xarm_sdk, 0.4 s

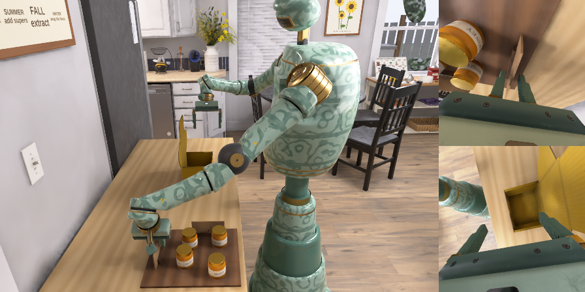R 409 -211 1110, -2 37 -93, 100 7 0, 110. L 501 401 920, 3 -40 -92, 100 8 -1, 26. Base. Camera 206 1163 1597, 10 -91 -39, -100 -9 -3
right.set_servo_cartesian([408.7, -211.0, 1109.6, 180.0, -21.7, 93.9])
right.set_gripper_position(850)
left.set_servo_cartesian([500.6, 400.5, 919.7, -179.5, 23.5, 94.9])
left.set_gripper_position(198)
base.move(0.0, 0.0, 0.0)

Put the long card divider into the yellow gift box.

right.set_servo_cartesian([408.7, -210.9, 1109.6, 180.0, -21.7, 93.9])
left.set_servo_cartesian([501.9, 400.8, 913.2, -179.8, 23.0, 94.8])
base.move(0.1, 0.0, 0.0)
